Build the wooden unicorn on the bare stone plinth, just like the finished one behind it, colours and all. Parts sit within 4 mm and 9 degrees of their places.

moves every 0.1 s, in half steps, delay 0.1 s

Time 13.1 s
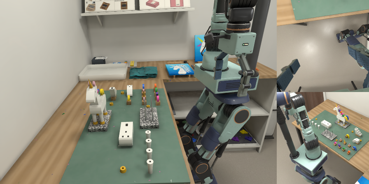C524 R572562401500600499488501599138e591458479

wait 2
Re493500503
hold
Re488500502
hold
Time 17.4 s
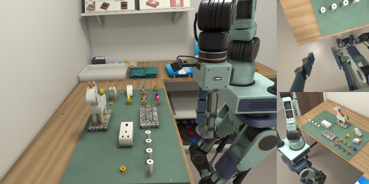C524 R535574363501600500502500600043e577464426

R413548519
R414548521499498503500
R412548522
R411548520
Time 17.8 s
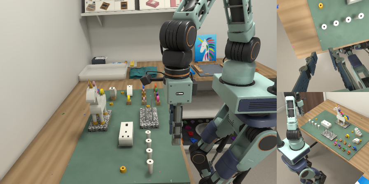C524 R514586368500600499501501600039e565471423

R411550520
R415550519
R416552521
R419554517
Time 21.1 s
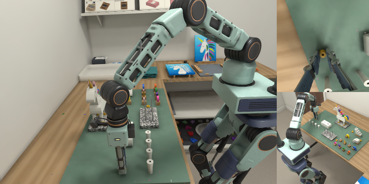C524 R478619377500600500501500600021e538500418

R513458540
R517456556
R522456571
R527456584
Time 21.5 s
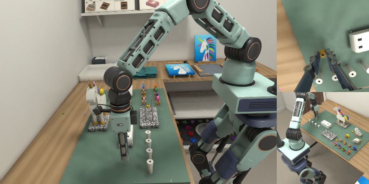C524 R481611387499600500501500600021e543488426

R529460589
R530462593
R530464593
R529466594501502497500
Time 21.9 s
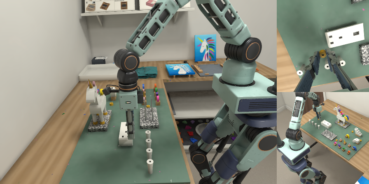C524 R487603406499600499501501600021e550476438

R529468594
R529468596
R530472593
R530476591
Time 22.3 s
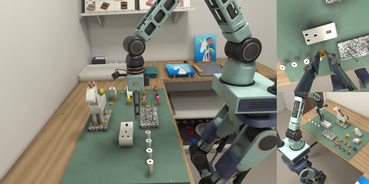C524 R494596427499600499501501600021e559468448

R528484586
R522492571
R516504554
R513516540
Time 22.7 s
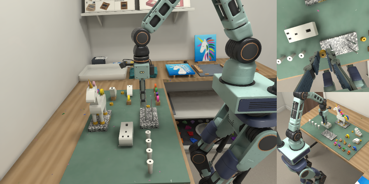C524 R500593445500600500501500600021e564464454

R507522523
R504524511
R501518504
hold
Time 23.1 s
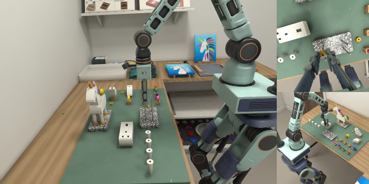C524 R501597448500600500501500600021e562465455

hold
hold
R500502500
R500506500
R500510500
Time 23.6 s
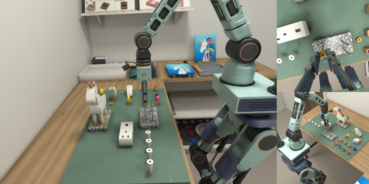C524 R501598448500600500501500600021e561466455

R499510498
R499510498
R500512500
hold
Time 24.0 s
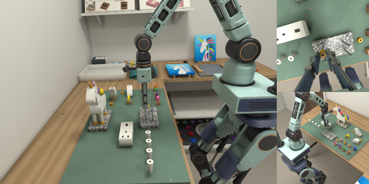C524 R501600448500600500501500600021e560467455

R500504500
hold
hold
R500514500
R500530500
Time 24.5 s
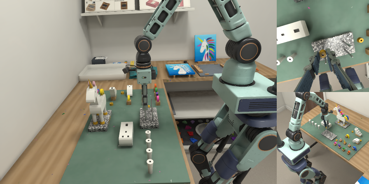C524 R501602448500600500501500600021e559467455

R500544500
R500552500
R500552500
R500546500
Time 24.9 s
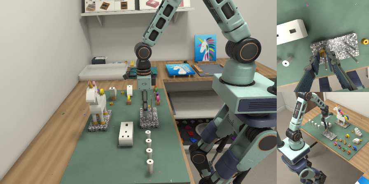C524 R501611448500600500502500600021e552472454

R501534502
R501524502
hold
R500504500
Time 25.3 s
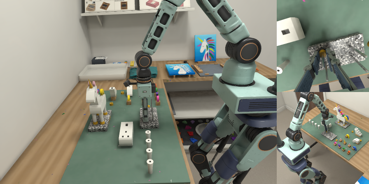C524 R501618448500600500501500600021e548475454

hold
hold
R500500500500500500518
hold
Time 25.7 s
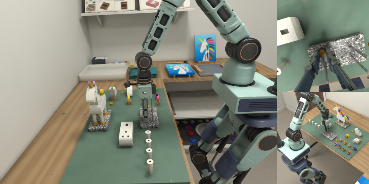C524 R501618448500600500502500600024e548475454

hold
hold
R500498500
R500486500
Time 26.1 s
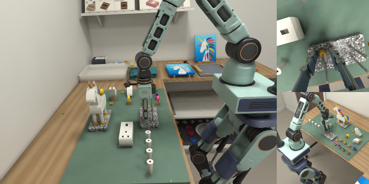C524 R501618448500600500501500600039e548475454

R500468500
R500448500
R500432500
R498428505
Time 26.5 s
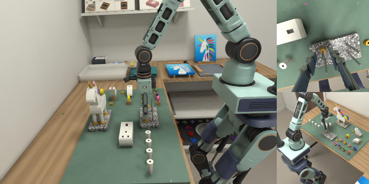C524 R501606448500600500501500600040e555470455

R496436512500500500500
R491446521
R487454528
R484464538
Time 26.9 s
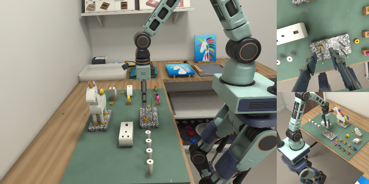C524 R499594453499600500501500600040e563465457

R483476545
R478488555
R474498563
R470506573
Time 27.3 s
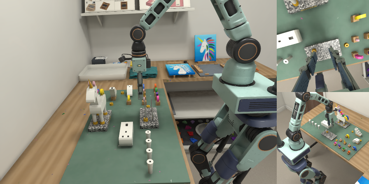C524 R495592464500600500501500600040e562466461

R466512585
R465518594
R464518597
R460518600
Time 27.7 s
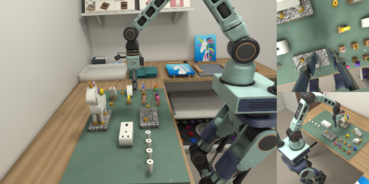C524 R486595486500600500501500600040e555471470

R460516598
R460518598
R462518598501500502500
R463518595
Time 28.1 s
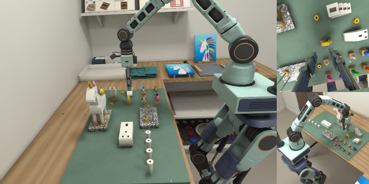C524 R478599508500600500501500600040e547481480

R462518598
R463522595
R463526595
R468530580
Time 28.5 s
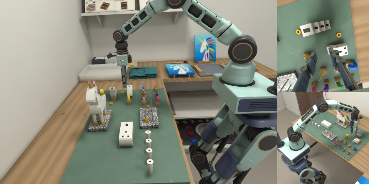C524 R471603526500600500501500600040e541494491

R471534571
R478538555
R485538540
R492534520
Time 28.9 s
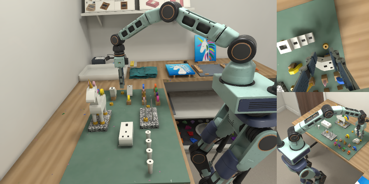C524 R466611538500600500501500600040e536507499

R496526506
R498516501
hold
hold
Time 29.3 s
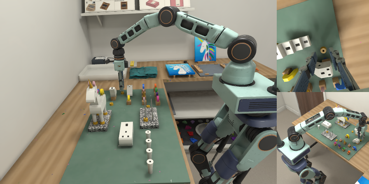C524 R466615539500600500501500600040e536510499

hold
hold
R501520502
R501538504
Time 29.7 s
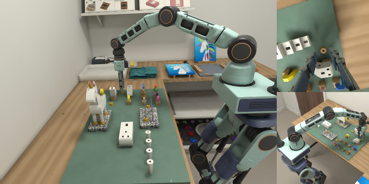C524 R466617539499600500501500600040e535510499

R501542502
R500530500
R500514500
R500506500
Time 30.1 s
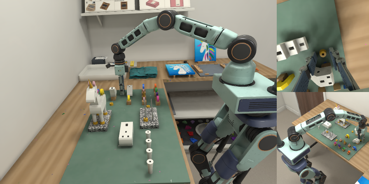C524 R466623540499600500501500600040e534514500

hold
R500500500
R500500500500500500476
hold
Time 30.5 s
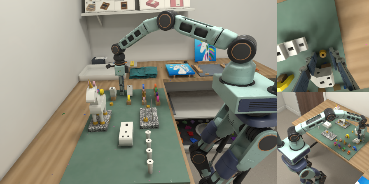C524 R466623540499600500501500600035e534514500

R500500500
hold
hold
hold
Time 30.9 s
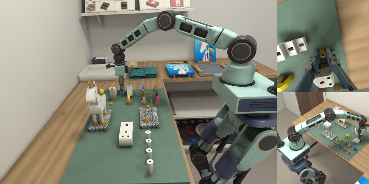C524 R466623540499600500501500600021e534514500

R500498500
R500486500
R500470500
R501452497
R502440495
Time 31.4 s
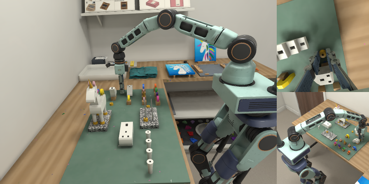C524 R466619539499600500501500600021e535510499

R507440485
R514446474
R520458461
R525468452
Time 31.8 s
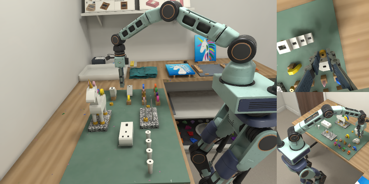C524 R468606535499600501501499600021e539499495

R532476437
R537480427
R541482416
R546480410
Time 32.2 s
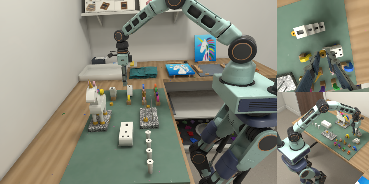C524 R475601521499600501501499600021e545486487

R547478408
R547478408
R547480408
R546482410
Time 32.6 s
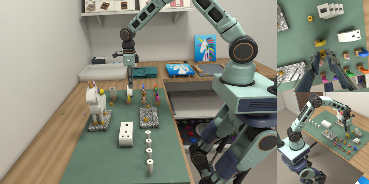C524 R485597501499600501501499600021e553474476

R547484410
R547486408
R543490416
R538496424
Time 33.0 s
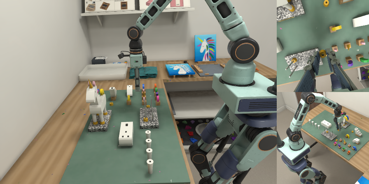C524 R495594481499600501501499600021e562466467

R531506439
R521514458
R511520477
R505522490
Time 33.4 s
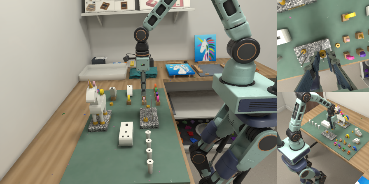C524 R501595470499600500501500600021e563465463

R501514497
R500504500
hold
hold
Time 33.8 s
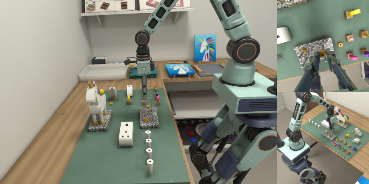C524 R501598469499600500501500600021e562465463

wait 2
R500502500
R500506500
R500510500
R500510500
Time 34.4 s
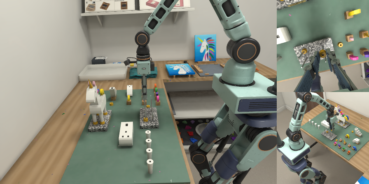C524 R501599469499600500501500600021e562466463

R500510500
R501510502
R501508502
R500504500
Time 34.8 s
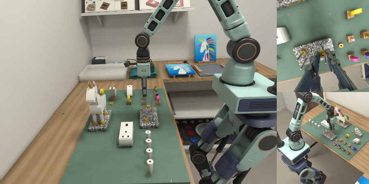C524 R501601469500600500501500600021e560467464

hold
hold
hold
R500514500
R500530500
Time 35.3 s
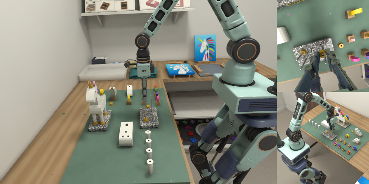C524 R501603469499600500501500600021e560467464

R500546500
R500554500
R500552500
R500546500
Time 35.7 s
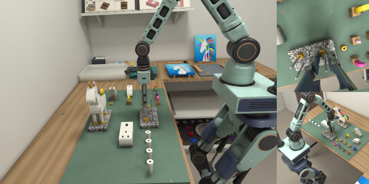C524 R501614469500600500501500600021e553472464

R502536499
R500524500
R500510500
hold
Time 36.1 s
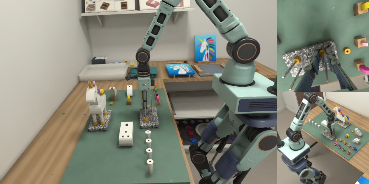C524 R501618469499600500501500600021e549475465

hold
R500500500500500500518
hold
hold
hold
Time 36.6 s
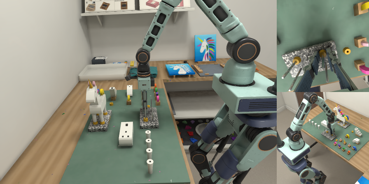C524 R501618469499600500501500600040e549475465

hold
hold
R500492500
R500478500
R500460500
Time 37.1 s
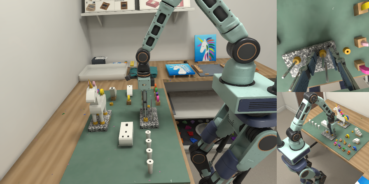C524 R501616469499600500501500600039e550474465

R500442500
R496434501500498500500
R491434505500496500500
R481446513500492500500
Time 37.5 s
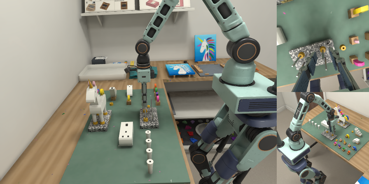C524 R500605469499600500500500600039e559468464

R467456521500486500500
R457472529499480498500
R445484535499474498500
R435492543500470500500
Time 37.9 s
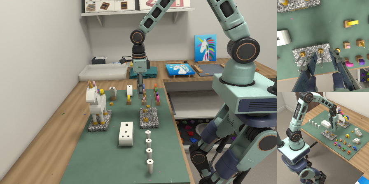C524 R493596475500600500488500599039e557469467

R426496547500466500500
R423496550500464500500
R421498551501466502500
R423496550501466502500
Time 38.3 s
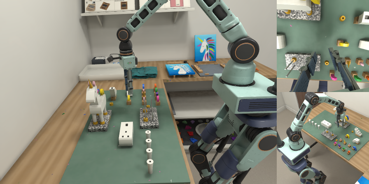C524 R477595485500600500463500593039e548478475

R425496549501464502500
R426498549501466502500
R434504542501472502500
R445512535501476502500
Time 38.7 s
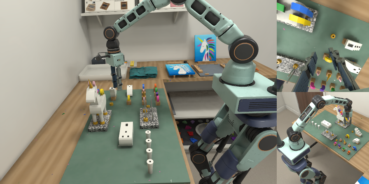C524 R459594497500600500439500579039e539491481

R457524527501480502500
R470536517501486502500
R481548511501492502500
R489558506
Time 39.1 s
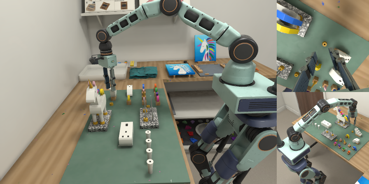C524 R452601501500600500430500572039e533501484

R497566503
R500558500
R500542500
R500524500
